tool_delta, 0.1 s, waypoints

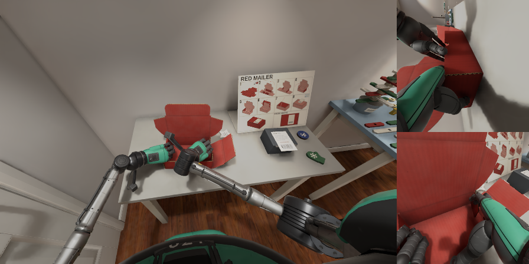R -31 551 364, -30 90 32, 73 0 69, 96, tips 16 -37 106, 21 130 107, 3 130 108, -12 131 104, -31 125 83. L -147 579 383, 11 65 75, -99 14 2, 5, tips 15 -38 124, 23 -57 125, 4 -59 125, -12 -60 121, -28 -62 109. Base. Head -8 46. Camera 607, 0 75 66, 100 -1 0

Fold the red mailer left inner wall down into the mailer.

R505501500508500508500t501502501i500501499m493502499r505494504l501500500 L512502510500496502495t505467483i497518492m500509496r500504499l500502499 B500500500 E501500
